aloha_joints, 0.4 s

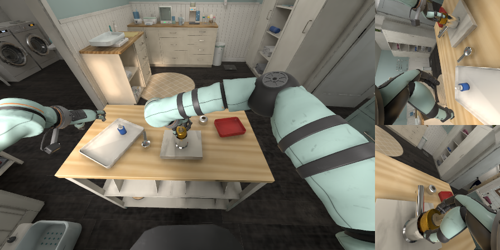R joints 109 18 -97 82 115 -115 173, 511 21 928, 0 0 -100, 67 -74 0, 42, tips 12 11 104, 18 66 105, 3 65 105. L joints 20 82 -3 124 81 -68 3, 493 360 1003, 43 38 -82, -66 75 0, 59, tips 13 -3 105, 18 -75 105, 4 -75 105. Torso joints 229. Camera 153 1 1352, 68 -1 -73, -1 -100 0
[0.341, 1.434, -0.055, 2.165, 1.409, -1.183, 0.058, 0.73, 0.013, -0.003, 0.105, 0.018, -0.075, 0.105, 0.004, -0.075, 0.105, 1.905, 0.305, -1.692, 1.428, 2.005, -1.999, 3.011, 0.52, 0.012, 0.011, 0.104, 0.018, 0.066, 0.105, 0.003, 0.065, 0.105, 0.229]

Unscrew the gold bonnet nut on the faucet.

[0.339, 1.434, -0.054, 2.164, 1.410, -1.182, 0.056, 0.73, 0.013, -0.004, 0.105, 0.018, -0.074, 0.105, 0.004, -0.075, 0.105, 1.727, 0.532, -1.525, 1.738, 1.478, -1.710, 2.321, 0.34, 0.013, 0.024, 0.103, 0.017, 0.057, 0.104, 0.004, 0.063, 0.105, 0.229]
